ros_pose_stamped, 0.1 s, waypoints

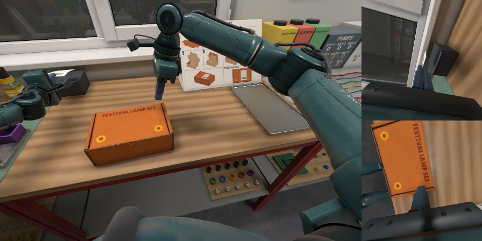R 522 -77 938, 1 25 -97, 100 -3 0, 0. L 755 276 940, 100 3 -7, -7 0 -100, 0. Base. Camera 109 -24 1209, 70 -21 -68, -29 -96 0
right_pose: {position: {x: 0.5216, y: -0.0769, z: 0.9384}, orientation: {x: -0.713, y: -0.689, z: -0.091, w: 0.087}}
right_gripper: {position: 0.0000}
left_pose: {position: {x: 0.7546, y: 0.2764, z: 0.9405}, orientation: {x: -0.523, y: 0.510, z: -0.476, w: 0.490}}
left_gripper: {position: 0.0000}
base: {forward: 0.0000, left: 0.0000, turn_left: 0.000}

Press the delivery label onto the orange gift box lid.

right_pose: {position: {x: 0.5212, y: -0.0767, z: 0.9381}, orientation: {x: -0.713, y: -0.689, z: -0.091, w: 0.087}}
right_gripper: {position: 0.0007}
left_pose: {position: {x: 0.6701, y: 0.2394, z: 0.9505}, orientation: {x: -0.520, y: 0.507, z: -0.479, w: 0.493}}
left_gripper: {position: 0.0004}
base: {forward: -0.0001, left: -0.0003, turn_left: 0.000}
